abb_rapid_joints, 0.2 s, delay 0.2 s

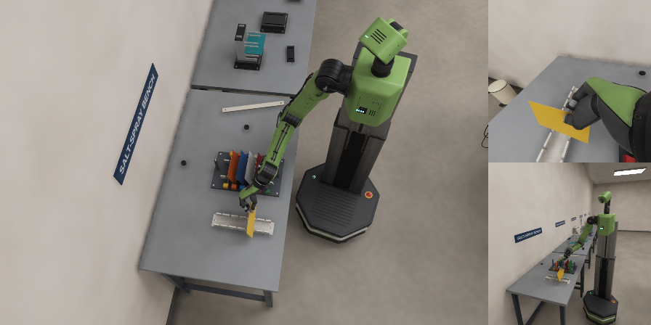R joints 0 24 93 -57 92, 527 -349 142, 49 30 -82, 33 -93 -14, 0, tips 15 40 123, 21 53 125, 4 52 124, -12 51 122. Torso joints 938. Base. Camera 1072 -8 1881, -39 -23 -89, -38 92 -8
MoveAbsJ [0.1,23.7,93.1,-57.2,92.4], vmax, fine, tool0;
g_MoveTo 0.0;
Set_thumb [15.5,40.2,123.5];
Set_index [20.6,53.0,125.1];
Set_middle [3.6,52.3,124.1];
Set_ring [-12.1,50.7,121.6];
Set_torso [938.1];
Set_base [0.0,0.0,0.0];

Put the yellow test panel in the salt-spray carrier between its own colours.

MoveAbsJ [-6.5,33.2,93.9,-47.5,99.5], vmax, fine, tool0;
g_MoveTo 0.1;
Set_thumb [16.2,49.5,120.0];
Set_index [20.5,47.0,122.7];
Set_middle [3.8,50.6,123.3];
Set_ring [-12.0,50.0,121.4];
